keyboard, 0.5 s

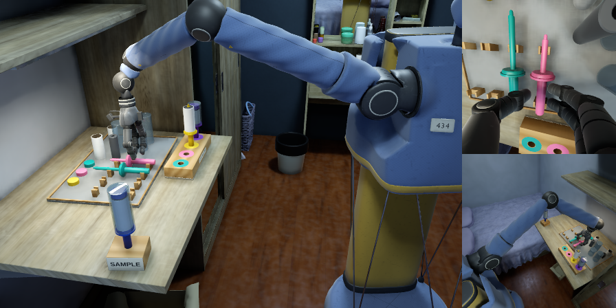R -376 718 1355, 7 98 -17, 14 16 98, 30, tips 0 -27 177, 15 25 178, -15 27 178. Base. Camera 1658, -1 48 88, 100 2 0

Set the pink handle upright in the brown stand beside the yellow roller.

> d1 f25 x27 thumb 0 5 0 index 0 -4 0 middle 0 -7 0
